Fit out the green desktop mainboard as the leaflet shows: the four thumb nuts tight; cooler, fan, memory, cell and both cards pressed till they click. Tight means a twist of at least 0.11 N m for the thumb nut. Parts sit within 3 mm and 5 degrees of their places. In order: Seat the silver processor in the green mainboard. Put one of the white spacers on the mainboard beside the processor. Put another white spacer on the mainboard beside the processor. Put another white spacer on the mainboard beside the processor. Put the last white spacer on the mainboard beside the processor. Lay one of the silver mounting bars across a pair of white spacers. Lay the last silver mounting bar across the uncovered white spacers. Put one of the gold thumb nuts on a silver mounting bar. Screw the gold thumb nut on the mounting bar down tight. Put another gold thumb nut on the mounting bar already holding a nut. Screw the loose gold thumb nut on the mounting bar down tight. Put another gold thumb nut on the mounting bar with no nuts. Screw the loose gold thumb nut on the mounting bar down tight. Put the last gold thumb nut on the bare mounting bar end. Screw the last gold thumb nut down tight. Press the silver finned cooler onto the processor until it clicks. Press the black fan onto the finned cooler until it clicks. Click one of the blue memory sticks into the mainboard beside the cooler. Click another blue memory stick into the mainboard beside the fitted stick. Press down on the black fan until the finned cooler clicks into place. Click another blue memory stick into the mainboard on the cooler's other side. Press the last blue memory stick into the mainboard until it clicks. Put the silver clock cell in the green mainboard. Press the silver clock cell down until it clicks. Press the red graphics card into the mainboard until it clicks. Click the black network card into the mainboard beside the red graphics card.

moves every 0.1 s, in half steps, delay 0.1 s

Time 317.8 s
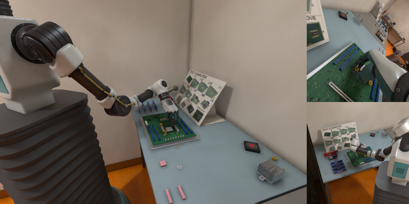C524 R524614426501600497543496410009t515534624i524558626m506558625r490543556l478542551e455568392

R496496497502430499500t501496500i500504500m500504500
R496496497502396499500i500504500m500504500
R496496497500384500500t500497500
R497496499500384500500t500499500i500503500m500502500r500499502l500499501
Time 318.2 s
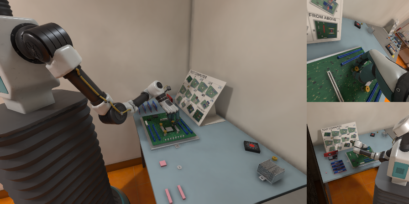C524 R523614426502600498579497439018t515530624i524562626m506563625r490542556l478542551e451573383

R497498499500384500500r500499506l501497503
R497498499502382499500r500499505l501498506
R497496499502384499500m501501500l500500504
R499496498502382499500r500500502l500499503
